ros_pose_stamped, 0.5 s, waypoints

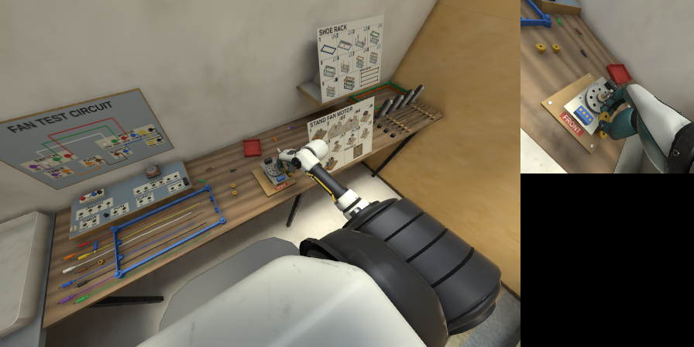R 421 -373 894, -1 -1 -100, 96 27 -1, 13, tips 15 34 124, 24 61 125, 6 62 125, -10 41 57, -22 41 52. Base. Head -29 55. Camera 53 -38 1553, 50 -28 -82, -49 -87 0
pose: {position: {x: 0.4211, y: -0.3732, z: 0.8943}, orientation: {x: -0.606, y: -0.795, z: 0.007, w: 0.000}}
gripper: {position: 0.0132}
thumb: {thumb_x: 0.0153, thumb_y: 0.0335, thumb_z: 0.1238}
index: {index_x: 0.0240, index_y: 0.0615, index_z: 0.1247}
middle: {middle_x: 0.0060, middle_y: 0.0620, middle_z: 0.1247}
ring: {ring_x: -0.0097, ring_y: 0.0415, ring_z: 0.0568}
little: {little_x: -0.0215, little_y: 0.0405, little_z: 0.0519}
base: {forward: 0.0000, left: 0.0000, turn_left: 0.000}
head: {pan: -0.507, tilt: 0.958}

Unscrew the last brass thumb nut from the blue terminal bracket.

pose: {position: {x: 0.4221, y: -0.3738, z: 0.8953}, orientation: {x: -0.486, y: -0.874, z: 0.002, w: 0.001}}
gripper: {position: 0.0000}
thumb: {thumb_x: 0.0143, thumb_y: 0.0408, thumb_z: 0.1214}
index: {index_x: 0.0226, index_y: 0.0584, index_z: 0.1239}
middle: {middle_x: 0.0060, middle_y: 0.0590, middle_z: 0.1239}
ring: {ring_x: -0.0107, ring_y: 0.0436, ring_z: 0.0554}
little: {little_x: -0.0215, little_y: 0.0415, little_z: 0.0509}
base: {forward: -0.0002, left: 0.0002, turn_left: 0.000}
